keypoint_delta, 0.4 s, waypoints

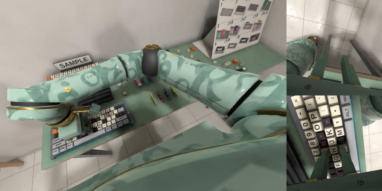R -216 397 92, 0 100 0, 41 0 -91, 25. L -504 319 -44, 0 100 0, -41 0 91, 30. Base. Head -24 60. Camera 440, 0 87 50, 100 0 0

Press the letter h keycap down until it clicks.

R505494502510499477490499523 L500500500 B500500500 E500500
